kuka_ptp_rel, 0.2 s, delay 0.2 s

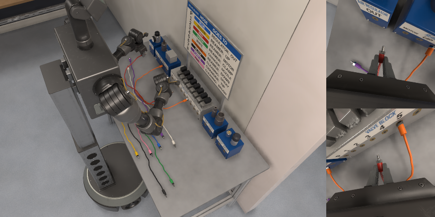R joints 21 -1 -47 86 -29 -78 91, 480 45 82, 36 16 -92, -19 -95 -24, 13. L joints 8 3 26 97 0 -93 -16, 472 443 85, 22 8 -97, 18 -98 -4, 14. Torso joints 936. Base. Camera -51 -906 1437, 26 51 -82, 89 -45 0

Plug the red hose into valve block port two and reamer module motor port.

R: PTP_REL {A1 2.72, A2 -1.02, A3 -1.02, A4 -6.28, A5 0.65, A6 5.12, A7 -2.45}
R: GRIP(0.0)
L: PTP_REL {A1 1.71, A2 -0.58, A3 0.32, A4 -3.86, A5 -1.25, A6 3.15, A7 -1.69}
L: GRIP(0.0)
